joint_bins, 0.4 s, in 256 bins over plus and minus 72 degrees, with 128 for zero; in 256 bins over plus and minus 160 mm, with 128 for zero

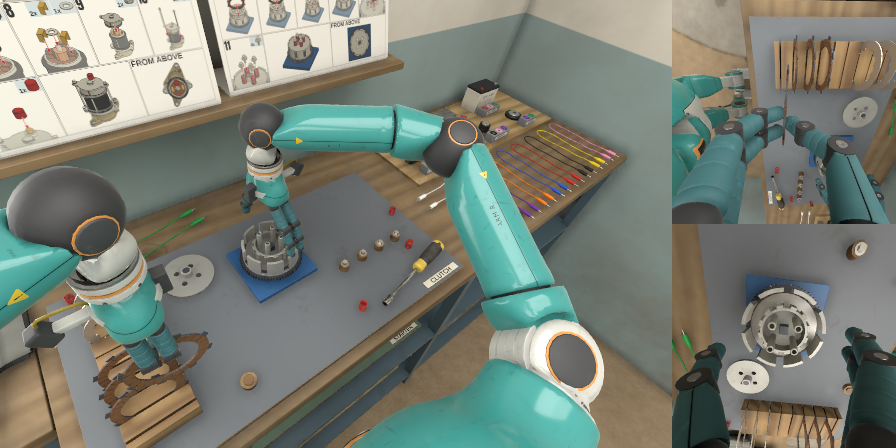R joints 140 52 -96 80 -66 88 43, 577 -103 141, 1 -1 -100, -98 -19 0, 126, tips 0 -75 145, 12 74 146, -12 74 146. L joints 154 77 -86 116 -53 96 70, 395 156 246, 1 -2 -100, 100 -4 1, 0, tips 0 9 145, 12 -7 147, -12 -7 147. Torso joints 345. Base. Camera 130 133 692, 50 -47 -73, -60 -79 9

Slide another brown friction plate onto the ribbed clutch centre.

128 128 128 128 128 128 128 255 128 128 128 128 128 128 128 128 128 119 128 137 125 119 115 95 0 128 128 128 128 128 128 128 128 128 128 128 128 128
